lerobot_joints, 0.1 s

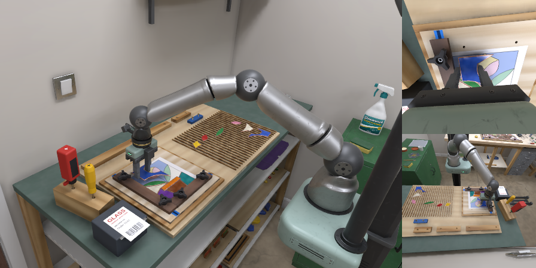R joints -14 56 27 66 -25 63 41, 622 313 65, 0 0 -100, 1 -100 0, 42. Torso joints 588. Base. Camera -21 929 762, 47 -72 -51, -80 -59 8
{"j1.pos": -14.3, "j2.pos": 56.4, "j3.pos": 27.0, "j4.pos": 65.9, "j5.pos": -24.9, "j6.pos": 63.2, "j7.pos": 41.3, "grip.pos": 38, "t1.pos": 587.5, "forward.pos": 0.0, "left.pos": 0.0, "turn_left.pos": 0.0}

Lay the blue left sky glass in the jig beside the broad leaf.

{"j1.pos": -14.4, "j2.pos": 57.1, "j3.pos": 26.7, "j4.pos": 66.1, "j5.pos": -25.1, "j6.pos": 62.3, "j7.pos": 41.4, "grip.pos": 29, "t1.pos": 587.5, "forward.pos": 0.0, "left.pos": 0.0, "turn_left.pos": 0.0}
